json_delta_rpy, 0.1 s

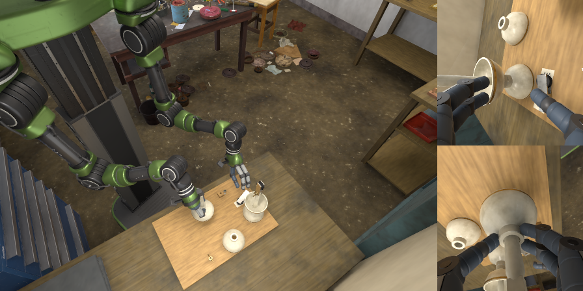R 507 21 960, 11 28 -96, -86 51 5, 24, tips 0 -21 145, 12 21 146, -12 21 146. L 561 207 932, 70 -41 -59, -61 9 -78, 52, tips 0 35 146, 12 -34 147, -12 -34 147. Base. Camera 826 -237 1890, -40 45 -80, 76 65 -1

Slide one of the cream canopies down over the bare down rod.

{"right": {"position": {"x": -0.1, "y": 0.1, "z": -15.9}, "grip": 0.07}, "left": {"position": {"x": 0.6, "y": -15.0, "z": 1.6}, "rotation": {"roll": 3.3, "pitch": -2.1, "yaw": -6.3}, "grip": 0.21, "thumb": {"thumb_x": 0.0, "thumb_y": 3.4, "thumb_z": 0.6}, "index": {"index_x": 0.0, "index_y": -1.7, "index_z": 0.5}, "middle": {"middle_x": 0.0, "middle_y": -1.7, "middle_z": 0.5}}}
